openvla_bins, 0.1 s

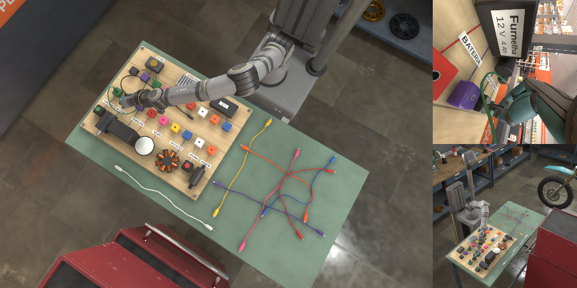R -361 -191 1184, -37 -47 80, -88 44 -16, 3, tips 14 28 104, 14 48 106, 6 38 53. Base. Camera 1159, 0 -24 -97

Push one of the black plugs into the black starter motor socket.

128 128 129 128 126 115 0 128 128 128 128 128 128 128 128 128 128 128 128
